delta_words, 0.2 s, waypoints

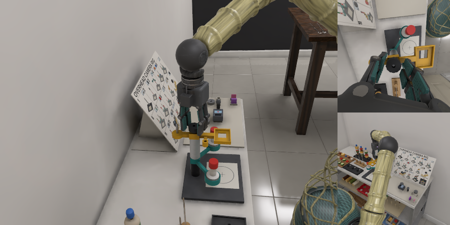R 38 520 709, 0 100 0, 85 0 -53, 45. Camera 1529, -4 55 83, 100 8 0

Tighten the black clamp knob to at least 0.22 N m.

R left 1 down 2 away 1 ccw 48
